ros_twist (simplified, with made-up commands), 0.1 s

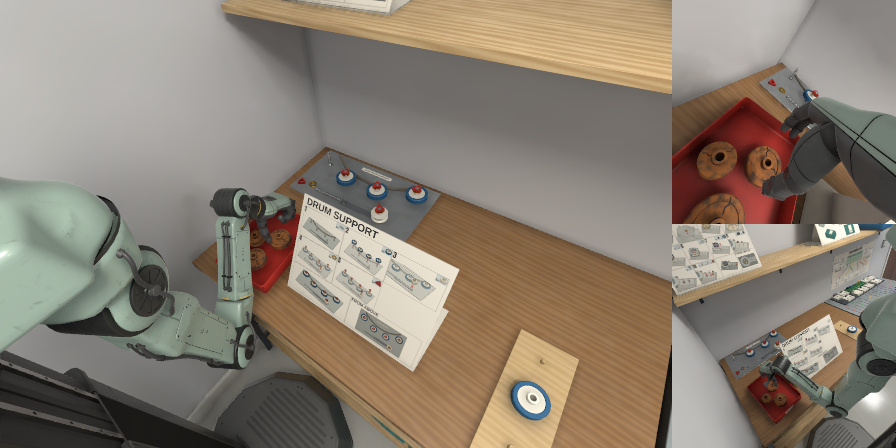R 479 223 86, 1 0 -100, 99 16 1, 88, tips 20 3 149, 31 110 150, 8 109 150, -13 48 80. Base. Camera 123 -403 855, 45 47 -76, 62 -77 -10

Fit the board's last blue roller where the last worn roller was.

twist: {linear: {x: 0.170, y: -0.058, z: 0.112}, angular: {x: 0.00, y: 0.00, z: 0.00}}
gripper: {position: 0.087}
thumb: {thumb_x: 0.000, thumb_y: 0.000, thumb_z: 0.000}
index: {index_x: 0.000, index_y: 0.000, index_z: 0.000}
middle: {middle_x: 0.000, middle_y: 0.000, middle_z: 0.000}
ring: {ring_x: 0.000, ring_y: 0.000, ring_z: 0.000}
cmd_vel: {linear: {x: 0.000, y: 0.000}, angular: {z: 0.00}}
